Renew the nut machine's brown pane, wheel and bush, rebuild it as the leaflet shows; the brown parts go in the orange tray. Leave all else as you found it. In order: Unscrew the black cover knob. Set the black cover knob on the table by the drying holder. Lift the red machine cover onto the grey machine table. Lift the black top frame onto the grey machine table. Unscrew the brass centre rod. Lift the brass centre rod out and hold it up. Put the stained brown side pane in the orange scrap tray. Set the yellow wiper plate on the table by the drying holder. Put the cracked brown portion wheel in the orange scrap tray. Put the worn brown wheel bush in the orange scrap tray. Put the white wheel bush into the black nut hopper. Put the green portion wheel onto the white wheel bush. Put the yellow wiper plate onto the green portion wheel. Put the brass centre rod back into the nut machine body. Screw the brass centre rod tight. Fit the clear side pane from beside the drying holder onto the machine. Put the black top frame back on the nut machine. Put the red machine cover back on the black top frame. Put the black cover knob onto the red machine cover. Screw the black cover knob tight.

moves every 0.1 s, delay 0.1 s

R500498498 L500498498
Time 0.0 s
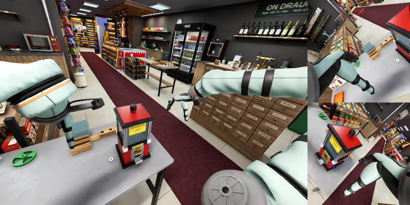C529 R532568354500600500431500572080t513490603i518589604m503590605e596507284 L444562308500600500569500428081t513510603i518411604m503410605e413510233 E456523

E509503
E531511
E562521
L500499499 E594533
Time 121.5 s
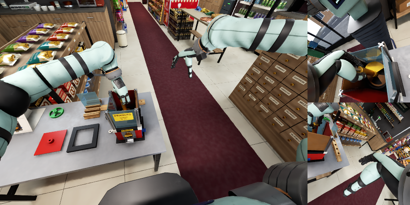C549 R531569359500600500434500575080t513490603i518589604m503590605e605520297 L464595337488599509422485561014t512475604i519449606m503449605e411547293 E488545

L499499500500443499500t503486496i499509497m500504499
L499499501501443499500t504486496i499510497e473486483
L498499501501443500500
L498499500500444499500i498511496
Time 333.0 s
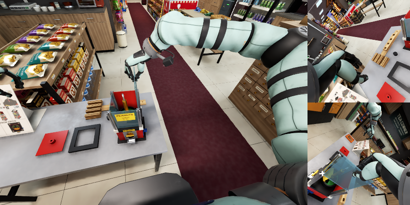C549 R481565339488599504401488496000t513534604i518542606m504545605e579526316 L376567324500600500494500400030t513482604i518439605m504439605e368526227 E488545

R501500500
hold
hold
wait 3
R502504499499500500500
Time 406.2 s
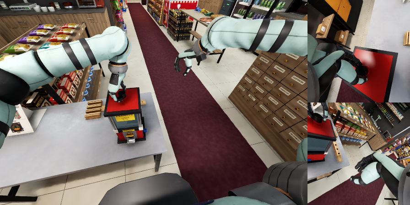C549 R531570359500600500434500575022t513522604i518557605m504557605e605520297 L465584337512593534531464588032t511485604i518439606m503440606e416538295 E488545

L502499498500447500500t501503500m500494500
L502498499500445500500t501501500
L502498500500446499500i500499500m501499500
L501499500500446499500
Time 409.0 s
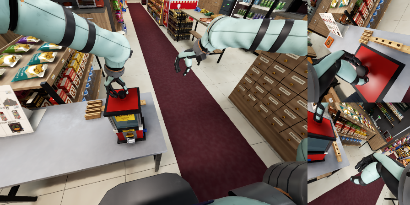C549 R531570359500600500434500575022t513522604i518557605m504557605e605520297 L465584338536593497593464491039t512487604i518435606m504434606e435498283 E488545

Lt500495500i500506500m500506500
hold
Lt500499500i500506500m500506500
Lt500501500i500501500m500506500
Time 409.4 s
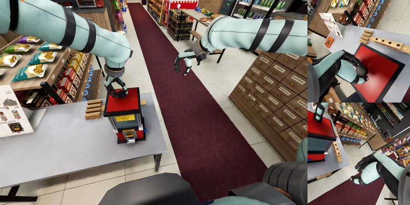C549 R531570359500600500434500575022t513522604i518557605m504557605e605520297 L465584338536593497593464491032t512484604i518439606m504440606e435498283 E488545

Lt501495499i500505499m500502499
Lt501483497i499510497m500504498
Lt502475493i499515495m500506497
L499498499500504500500m500507497
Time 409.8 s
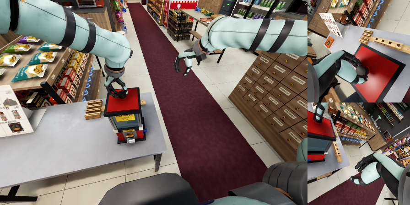C549 R531570359500600500434500575022t513522604i518557605m504557605e605520297 L465584338536593497593464491029t513483604i518441605m504441605e435498283 E488545

L499498500500522500500t502476493i500516495m500508497
L499498500500541499500t502475492i500517495m500509497
L500499501500550499500t502474491i499518494
L500498501500552499500
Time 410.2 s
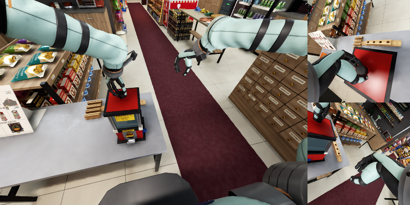C549 R531570359500600500434500575022t513522604i518557605m504557605e605520297 L465584338531593482581464453027t514482604i519442605m503442605e429499283 E488545

L501498500500552499500
L501498500500552499500
L501498499500552499500
L501498499500552499500
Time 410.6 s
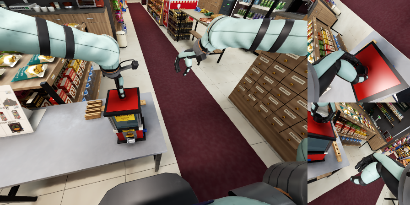C549 R531570359500600500434500575022t513522604i518557605m504557605e605520297 L465584338508593465523464409027t515481604i517442605m503442605e416506284 E488545

L501498498499552499500t499474492
L501498498499552499500
L500498497499552499500
L500498497499552500500
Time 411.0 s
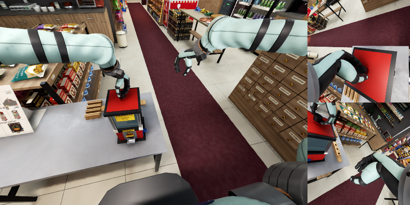C549 R531570359500600500434500575022t513522604i518557605m504557605e605520297 L466584338481593470451464420027t515481604i517441605m503442605e407518286 E488545

L500498497500552500500t498475491i500519494
L499498496499552499500e504520508
L499498496499552500500
L499499496500552500500
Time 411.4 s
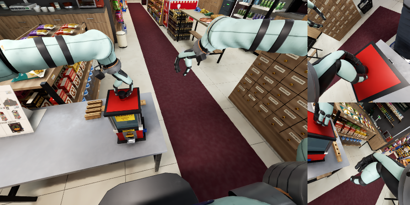C549 R531570359500600500434500575022t513522604i518557605m504557605e605520297 L466584338465593492409464479027t514480604i519441605m503441606e405529288 E488545

L498499496500552500500t498476491m501511496
L498498496499551501500
L498498497499544501500
L498498498500536501500
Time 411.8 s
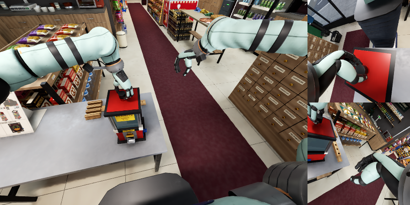C549 R531570359500600500434500575022t513522604i518557605m504557605e605520297 L466584337470594519420465549026t513480604i519441605m503441605e409536292 E488545

L498498498500533501500
L498498498500530501500
L499498498501519501500
hold
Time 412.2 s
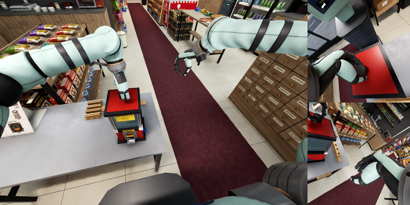C549 R531570359500600500434500575022t513522604i518557605m504557605e605520297 L465584337482594530450465579026t513480604i519441605m503441605e413538293 E488545

L499498498500501501500
hold
hold
L499498498501514500500
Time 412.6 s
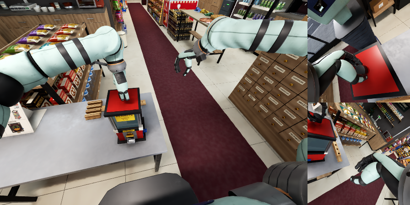C549 R531570359500600500434500575022t513522604i518557605m504557605e605520297 L465585337482594530452465581026t513480604i519442605m503441605e413538293 E488545

L498498498501527500500
L497498498501531501500
L498498498501530501500
L498498499500519501500
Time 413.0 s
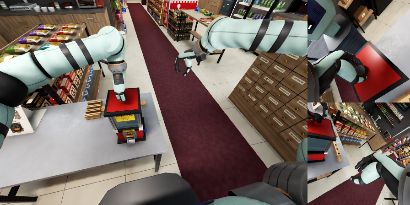C549 R531570359500600500434500575022t513522604i518557605m504557605e605520297 L465585337495594535485465592026t514481604i519442605m503442605e415539294 E488545

hold
L499498498501501500500
hold
Lt496475492i498518495
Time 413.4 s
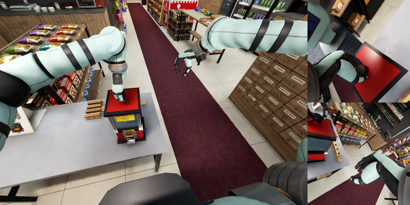C549 R531570359500600500434500575022t513522604i518557605m504557605e605520297 L465585337499594535495465594026t514481604i519442605m503442605e415540294 E488545

L499498498501503501500
L498498498501514501500
L498498499501526500500
L498498499501531500500
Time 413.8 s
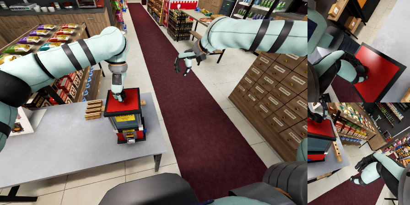C549 R531570359500600500434500575022t513522604i518557605m504557605e605520297 L465585337503594535509465593026t514481604i517442605m503442605e416540294 E488545

L498498499501530500500
L498498499501519500500e500498500
Lt494475491
hold
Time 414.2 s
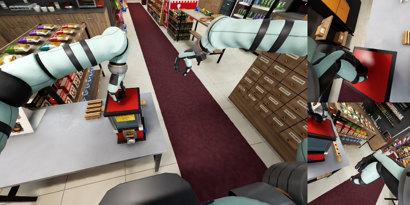C549 R531570359500600500434500575022t513522604i518557605m504557605e605520297 L465584337515593532539464585026t515481604i517442605m503443605e416540295 E488545

hold
Lt495481494i500513496m501507497
Lt498493499i500505499m501502499
Lt500501500i500499500m500499500
Lt500501500i500499500m500499500
L500498499500501500500t499501500i500498500m500498500
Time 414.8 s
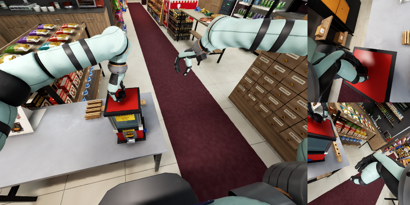C549 R531570359500600500434500575022t513522604i518557605m504557605e605520297 L465584337515593532539464585029t516483605i517440605m503441606e416539295 E488545

Lt499502500i500498500m500498500
Lt499505500i500495500m500494500
L499499498t498510500i500489500m500490500
Lt498513500i501486500m500486500
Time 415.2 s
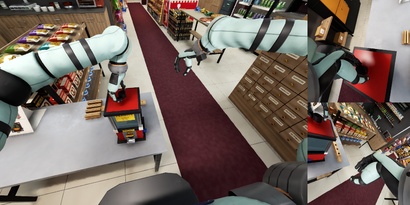C549 R531570359500600500434500575022t513522604i518557605m504557605e605520297 L465584337515593532540464584037t515486605i517436606m503437606e416539295 E488545

Lt498515500i501484500m500484500
Lt499513500i501488500m500487500
hold
hold
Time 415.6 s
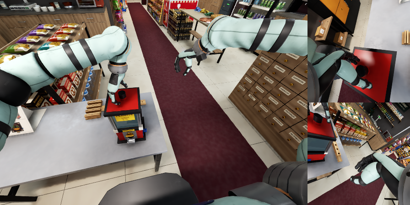C549 R531570359500600500434500575022t513522604i518557605m504557605e605520297 L465584337515593532540464584072t513503605i518418606m503419606e416539295 E488545

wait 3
L499498498
hold
L499497499
L499491499500496500500
L499484498500490500500
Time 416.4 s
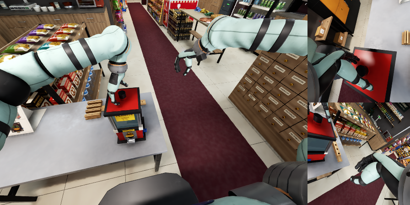C549 R531570359500600500434500575022t513522604i518557605m504557605e605520297 L465583337515593532539464585075t513505605i518417606m503417606e416539295 E488545

L497479496500484499500
L493477494499478498500
L487482492497475497500
L483488491496474496500
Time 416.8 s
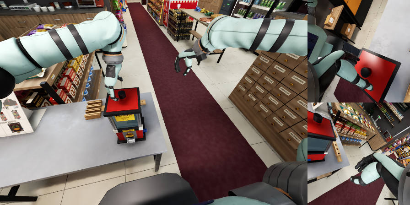C549 R531570359500600500434500575022t513522604i518557605m504557605e605520297 L463575336507594534513465593075t513505605i518417606m503417606e414532293 E488545

L481491491496473496500
L481492490497473496500e477511491
L481492490497473495500e476517491
L481491490496473495500e477513489
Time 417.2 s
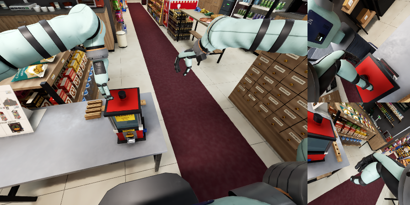C549 R531570359500600500434500575022t513522604i518557605m504557605e605520297 L455571332500595531473470591075t513505605i518417606m503417606e405532289 E488545

L482491490495474496500e478506486
L482491490496474496500e478500484
L482491490496473496500e478500483
L481492490496473496500e478500481
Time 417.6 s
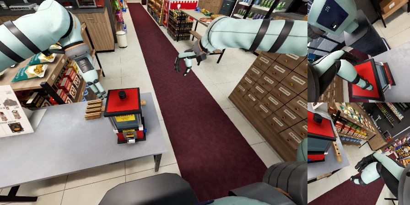C549 R531570359500600500434500575022t513522604i518557605m504557605e605520297 L447568328495597524436478573075t513505605i518417606m503417606e394534282 E488545

L481492490496474495500
L481490490497474495500
L482492490496473496500
L482491491496473496500
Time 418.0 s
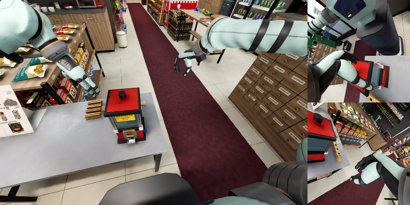C549 R531570359500600500434500575022t513522604i518557605m504557605e605520297 L438565324493598516410487542075t513505605i518417606m503417606e384534272 E488545

L482491491496473496500
L481491490496474495500
L481491490497474495500
L482492490497473496500
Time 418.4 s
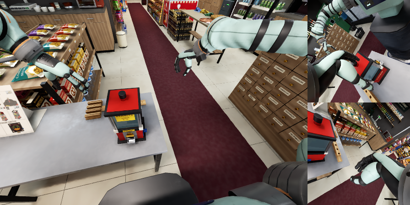C549 R531570359500600500434500575022t513522604i518557605m504557605e605520297 L430561320495600508400495502075t513505605i518417606m503417606e375532260 E488545

L483492491496475496500
L484492492497477496500
L488494494498482497500
L492495495498489498500
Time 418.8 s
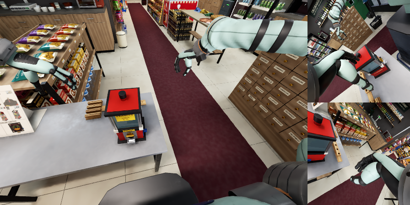C549 R531570359500600500434500575022t513522604i518557605m504557605e605520298 L423559317499600502406500465075t513505605i518417606m503417606e370530248 E488545

L496497497499495499500
L499498499500498500500
hold
hold
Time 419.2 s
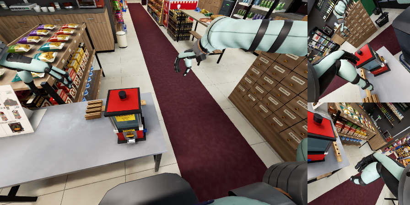C549 R531570359500600500434500575022t513522604i518557605m504557605e605520298 L421558316500600500409500458075t513505605i518417606m503417606e369529244 E488545

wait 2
L501499498
L502499498
hold
L501498499
hold
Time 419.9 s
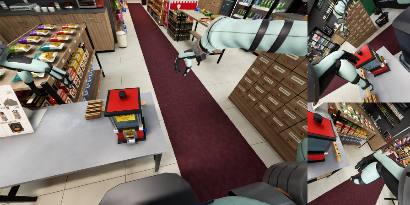C549 R531570359500600500434500575022t513522604i518557605m504557605e605520298 L422558316500600500409500458075t513505605i518417606m503417606e369529244 E488545

hold
hold
hold
hold
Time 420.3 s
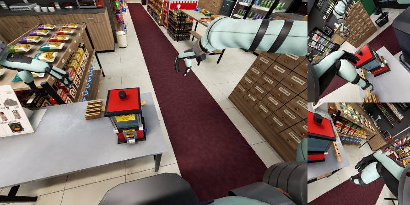C549 R531570359500600500434500575022t513522604i518557605m504557605e605520298 L422558316500600500409500458075t513505605i518417606m503417606e369529244 E488545

hold
hold
hold
hold
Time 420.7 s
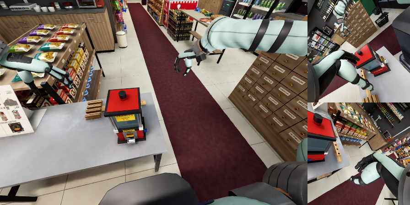C549 R531570359500600500434500575022t513522604i518557605m504557605e605520298 L422558316500600500409500458075t513505605i518417606m503417606e369529244 E488545

done
